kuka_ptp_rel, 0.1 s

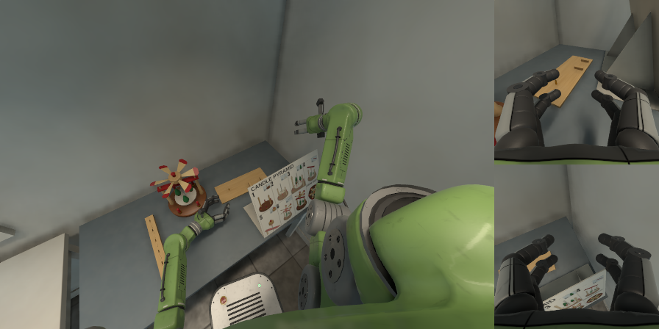R joints 35 -12 86 50 47 -98 99, 593 -463 387, 70 -12 -71, -17 -99 1, 66, tips 19 -41 146, 18 41 146, -18 40 146, -18 -41 146. L joints -3 -18 16 78 102 -59 7, 485 -18 113, 56 -80 -20, -82 -57 0, 53, tips 18 35 146, 18 -34 147, -18 -34 147, -18 34 147. Torso joints 817. Base. Camera 105 -24 859, 60 -20 -78, -31 -95 0

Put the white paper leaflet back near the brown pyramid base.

R: GRIP(66.4)
L: PTP_REL {A1 -0.74, A2 -0.18, A3 0.91, A4 0.52, A5 -1.83, A6 0.52, A7 2.09}
L: GRIP(52.7)
